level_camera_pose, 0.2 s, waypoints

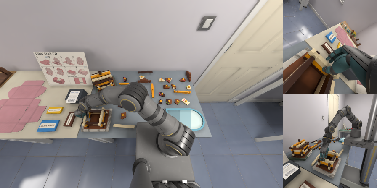R -394 642 218, -1 100 2, -100 -1 -3, 22, tips 12 22 105, 18 56 105, 3 57 106. Base. Head 0 58. Camera 744, 0 85 53, 100 0 0
R401660304499600502400499497022t500500500i500500500m500500500 B500500500 E500500

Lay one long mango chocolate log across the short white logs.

R411655318499600502402499520023m500499500 E499498
